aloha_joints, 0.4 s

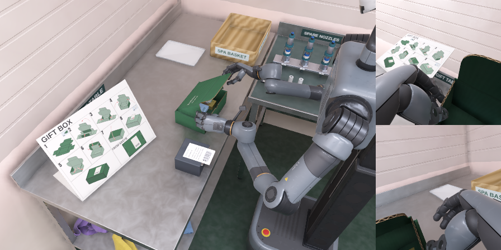R joints -15 19 -21 124 -29 -50 101, 535 -214 136, 65 40 -65, 62 -77 15, 33, tips 17 23 123, 26 75 124, 6 70 124, -15 70 121. L joints 18 36 -62 98 -58 -57 166, 577 38 115, 74 -56 -37, -67 -68 -30, 4, tips 17 -35 124, 25 -60 126, 6 -52 124, -13 -50 120. Torso joints 702. Base. Camera 262 950 1099, 26 -62 -74, -93 -38 0
[0.321, 0.635, -1.083, 1.708, -1.014, -0.988, 2.895, 0.04, 0.017, -0.035, 0.124, 0.025, -0.060, 0.126, 0.006, -0.052, 0.124, -0.013, -0.050, 0.120, -0.269, 0.325, -0.371, 2.158, -0.498, -0.868, 1.754, 0.34, 0.017, 0.023, 0.123, 0.026, 0.075, 0.124, 0.006, 0.070, 0.124, -0.015, 0.070, 0.121, 0.702, 0.000, 0.000, 0.000]

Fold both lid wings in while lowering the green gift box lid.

[0.322, 0.641, -1.084, 1.710, -1.011, -0.981, 2.891, 0.00, 0.015, -0.047, 0.120, 0.023, -0.049, 0.122, 0.006, -0.051, 0.123, -0.013, -0.050, 0.120, -0.198, 0.567, -0.235, 2.309, 0.134, -1.011, 1.597, 0.19, 0.017, 0.028, 0.123, 0.025, 0.064, 0.124, 0.006, 0.063, 0.125, -0.015, 0.063, 0.121, 0.702, 0.000, 0.000, 0.000]
